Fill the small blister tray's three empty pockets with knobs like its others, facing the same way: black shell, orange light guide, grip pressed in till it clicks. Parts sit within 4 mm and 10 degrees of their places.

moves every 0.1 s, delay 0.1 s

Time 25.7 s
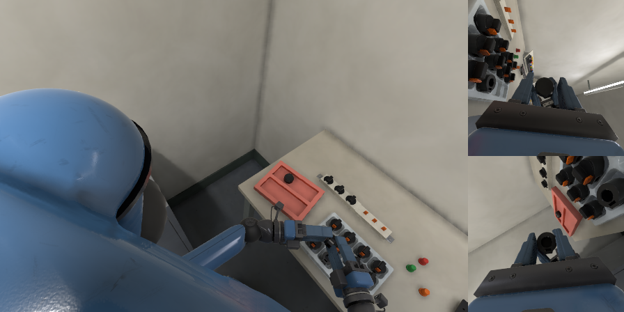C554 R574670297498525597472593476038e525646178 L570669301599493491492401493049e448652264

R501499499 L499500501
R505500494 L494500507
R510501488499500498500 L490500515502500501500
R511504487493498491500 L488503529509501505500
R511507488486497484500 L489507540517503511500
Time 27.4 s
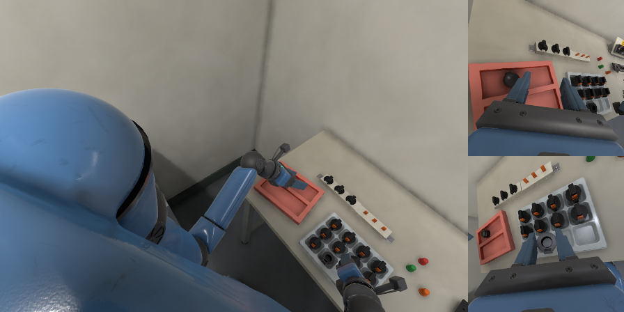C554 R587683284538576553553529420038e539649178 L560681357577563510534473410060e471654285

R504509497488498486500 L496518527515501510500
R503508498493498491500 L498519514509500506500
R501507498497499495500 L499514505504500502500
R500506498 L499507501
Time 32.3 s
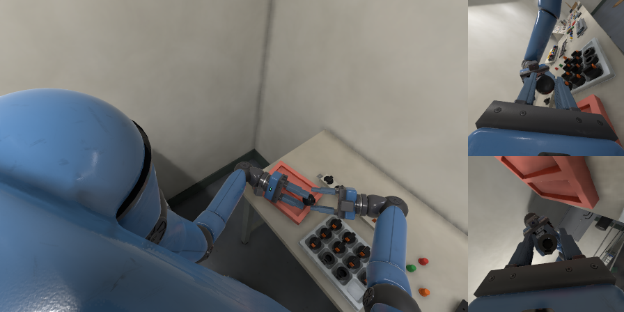C554 R565676334408527528497566425052e578637254 L560672330586496448482591464037e473653291

L502500501
L500500501
hold
hold
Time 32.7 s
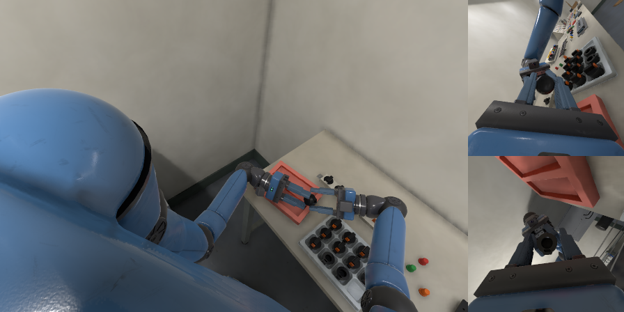C554 R564676334408527528497566425052e577638253 L560672330586497449482591463037e474653292

hold
R500499500500500500482
hold
hold
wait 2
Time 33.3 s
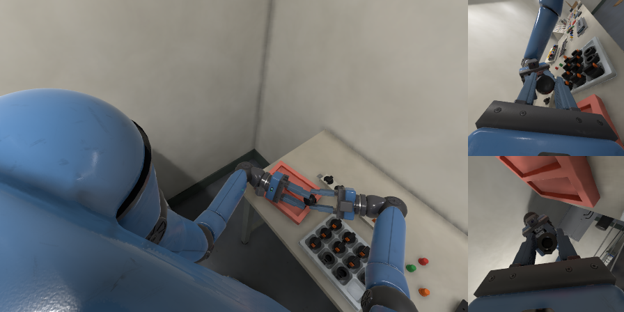C554 R564676334408527528497566425039e578638253 L560672330586497449482591463037e474653292

hold
R500500500500501500494 L500500499500500500512
hold
hold
hold
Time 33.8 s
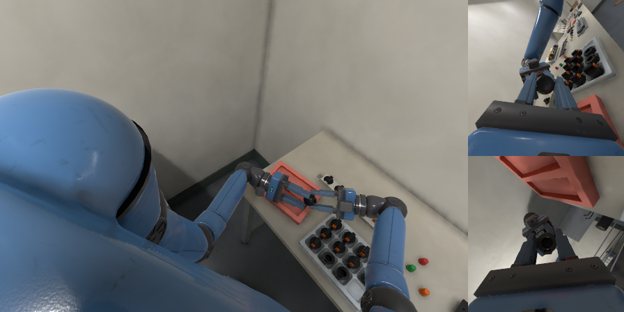C554 R564676334408527528497566425039e577638252 L560672330586497449482591463040e474653292

R501500500 L499499500
R507502501 L494498499
R515504498500500498500 L490497498499499501500
R521507486501500490500 L488497498496496505500
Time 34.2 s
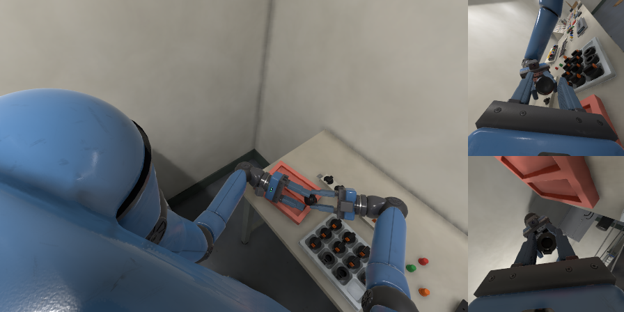C554 R566676334408527529496566425039e578637253 L559671329586497449482591463049e473653291

R522508474502501482500 L489498498493494508500
R518507468502502478500 L492500499491492511500
R512505467502502477500 L495501499489490513500
R510505468502502475500 L495502500488489514500
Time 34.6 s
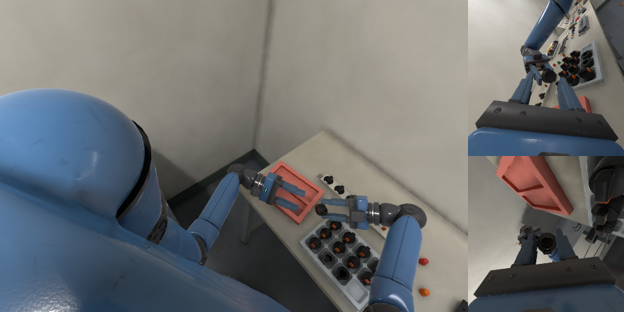C554 R575679325417547531511567426039e575643243 L555671329590503456475585453049e469654283

R511505469502502474500 L495503502487488515500
R512504470502502473500 L496503502487488516500
R513503471502502473500 L496503501487488516500
R513503472502502473500 L496504500487488516500
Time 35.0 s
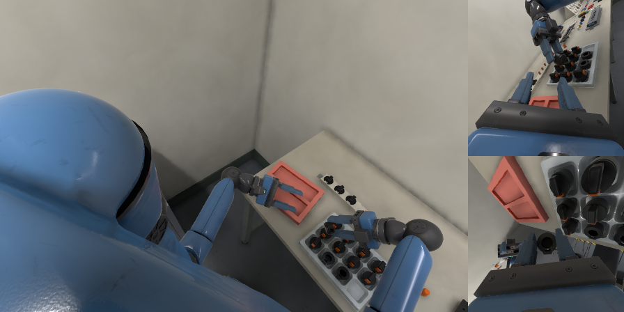C554 R580682311443574535533560428039e565651228 L553672329594517471467567433049e464655274

R513503472502502473500 L495504500487488516500
R513502472503502472500 L495504500487488516500
R513501472503503473500 L495504500487488516500
R513501471502503473500 L495504500487488516500
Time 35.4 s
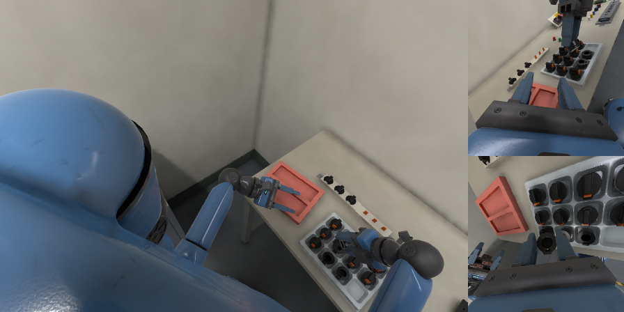C554 R586683298479589540553544428039e553655214 L551674330592536483467544416049e461654268

R513501470502502473500 L494504500487488516500
R514500468502502473500 L494505499487488515500
R515499466502503473500 L494505498487488515500
R514502467502503475500 L494504498489489513500
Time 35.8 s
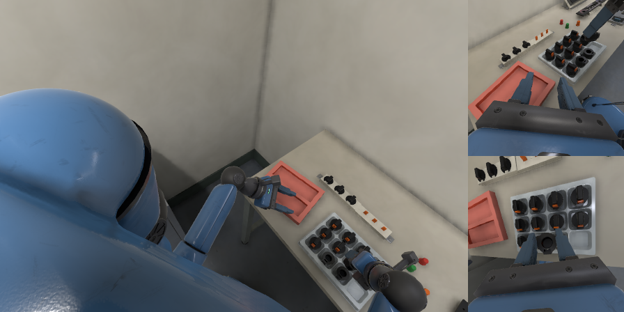C554 R592683285518589542565522427039e541653195 L548676330583555490476519405049e460654267

R512506469502502478500 L494504498491492511500
R508511478502501484500 L494504498493494508500
R505515488501501490500 L494503498496497505500
R502513496 L495502498498499502500
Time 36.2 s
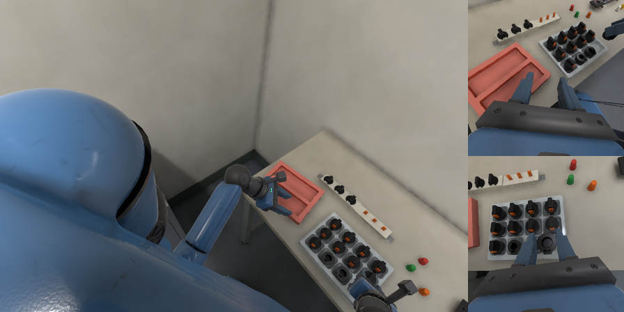C554 R597685272546577544566503425039e532647176 L546678329574567492488502401049e460654268

R501508500500500499500 L496502499
R500504500
hold
hold
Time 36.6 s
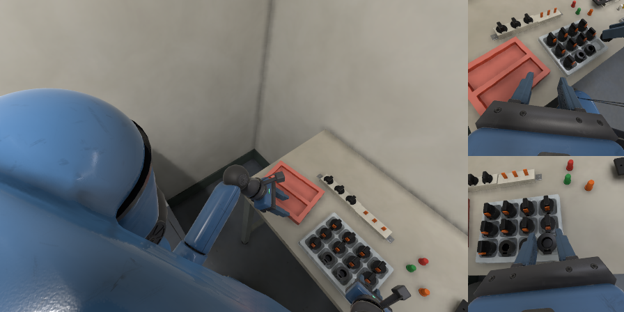C554 R597689271550575544566500425039e532646174 L544679328573568492489500401049e459654266

hold
R500508500
R501516500
R501520500
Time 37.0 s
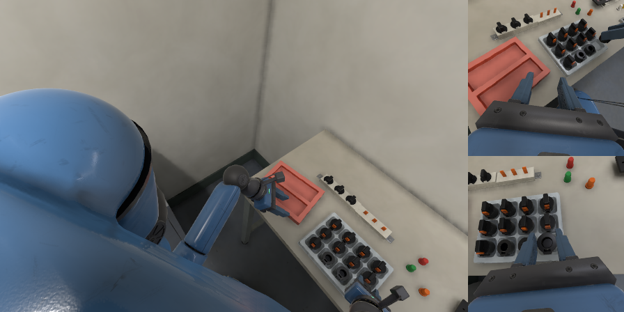C554 R597692271549575544566500425039e532646174 L544679328573568492489500401049e459654267

R500521500500501499500
R499516500
R500509500500500500510
R500503500
